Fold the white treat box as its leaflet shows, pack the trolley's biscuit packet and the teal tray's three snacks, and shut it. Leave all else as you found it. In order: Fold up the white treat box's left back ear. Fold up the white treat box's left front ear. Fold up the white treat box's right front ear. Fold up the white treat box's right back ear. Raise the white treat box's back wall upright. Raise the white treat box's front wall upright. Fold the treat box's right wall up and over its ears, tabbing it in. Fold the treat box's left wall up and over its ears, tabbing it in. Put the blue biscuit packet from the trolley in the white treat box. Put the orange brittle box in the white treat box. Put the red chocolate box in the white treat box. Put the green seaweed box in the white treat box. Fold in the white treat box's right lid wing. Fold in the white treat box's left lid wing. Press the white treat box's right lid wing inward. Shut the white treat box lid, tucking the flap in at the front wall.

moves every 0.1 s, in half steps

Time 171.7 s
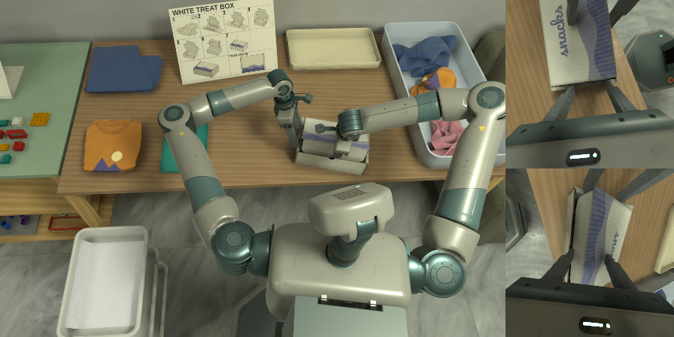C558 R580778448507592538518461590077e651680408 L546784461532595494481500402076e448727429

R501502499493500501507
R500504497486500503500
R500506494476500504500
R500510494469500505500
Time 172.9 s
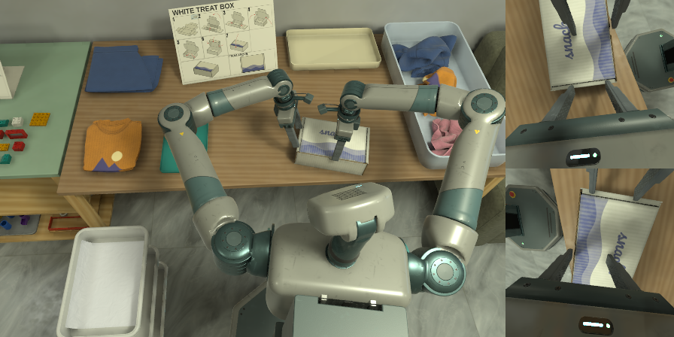C558 R579783447499600497520503598084e653692412 L546784461532595494481500402076e448727429

R500502500
hold
hold
hold
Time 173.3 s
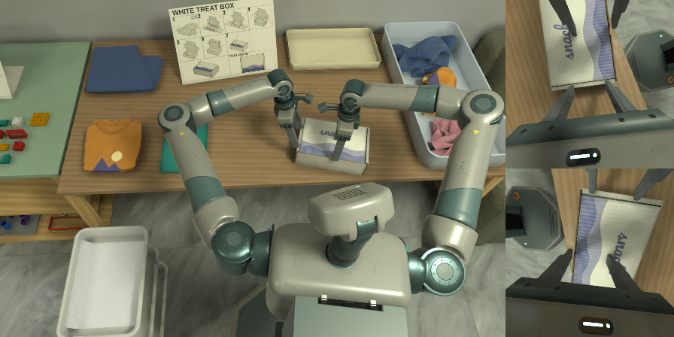C558 R579783447499600495520505598084e653692412 L546784461532595494481500402076e448727429

R500486500500500500526 L500506497501500504534
R503470497 L497488497
R516444487e516468482 L487460493
R530424473e530456471 L475428491
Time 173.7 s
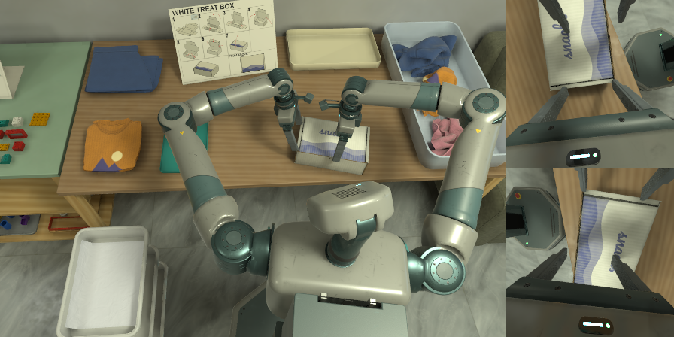C558 R580778446499600495520505598110e653690411 L545782461530595494481500402110e448726429

R544410459e546448458 L456402484
R554408450e556452451 L444396480
R560412447e560458447 L437402478
R558418448e558462445 L437408481
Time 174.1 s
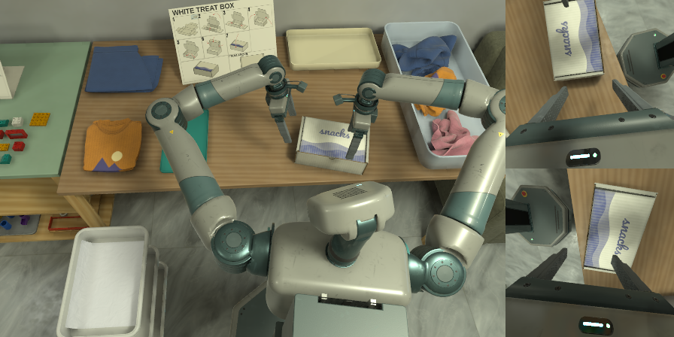C558 R588764439499600496520505598110e662682403 L537766458530595495481500402110e442718426

R550430457 L446424483
R539446465 L459442484
R524468476 L475462491
R513484487
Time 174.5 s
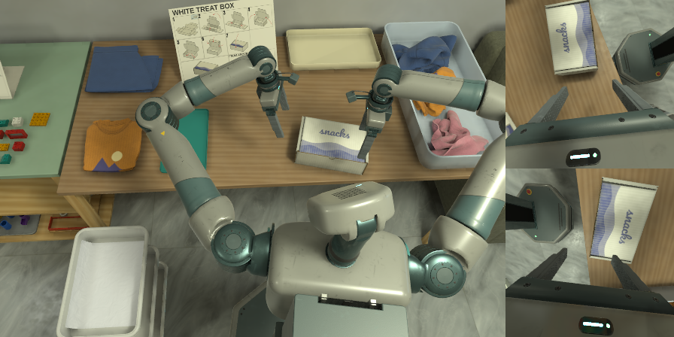C558 R594756434499600495520505598110e669677396 L530757456530595494481500402110e437713422

hold
hold
hold
hold
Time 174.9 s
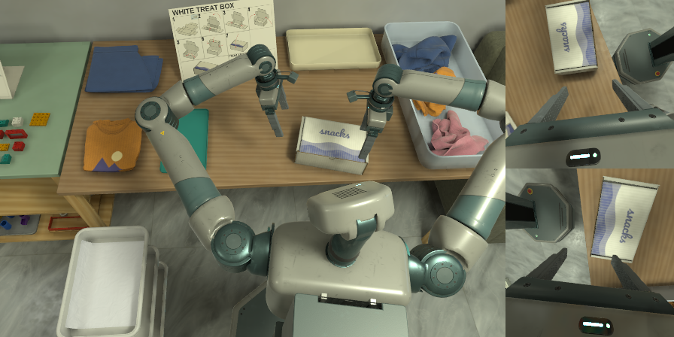C558 R595756434499600495520505598110e669677396 L530756456530595494481500402110e437713422

hold
hold
R499500499
hold
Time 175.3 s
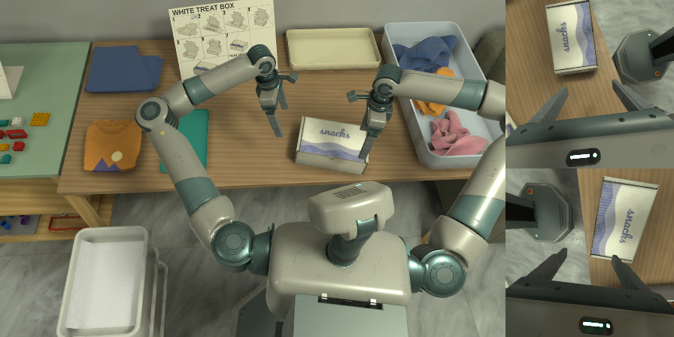C558 R594756434499600495520505598110e669677396 L530756456530595494481500402110e437713422

hold
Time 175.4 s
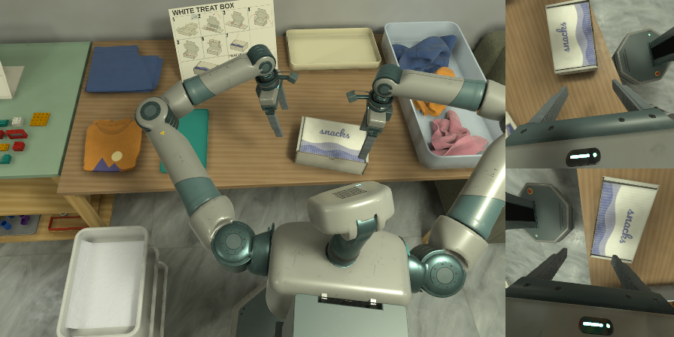C558 R594756434499600495520505598110e669677396 L530756456530595494481500402110e437713422

hold
hold
hold
hold
hold
hold
hold
L500498497
done
